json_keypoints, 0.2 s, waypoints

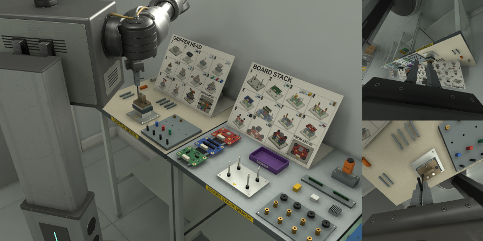R 520 -61 1027, 0 0 -100, -80 -59 0, 4. L 399 308 1107, 0 -71 -71, 100 0 0, 22. Base. Camera -860 -622 1774, 81 21 -54, 24 -97 -1
{"right": {"points": [520.0, -60.6, 1146.5, 529.6, -53.5, 1026.5, 510.0, -68.0, 1026.5]}, "left": {"points": [398.9, 393.4, 1192.0, 419.5, 308.5, 1107.1, 377.9, 308.5, 1107.3]}, "base": [0.0, 0.0, 0.000]}

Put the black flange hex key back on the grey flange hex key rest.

{"right": {"points": [520.2, -60.3, 1146.4, 526.6, -52.9, 1026.3, 513.4, -68.1, 1026.4]}, "left": {"points": [398.9, 393.3, 1192.0, 419.5, 308.4, 1107.0, 377.9, 308.4, 1107.2]}}
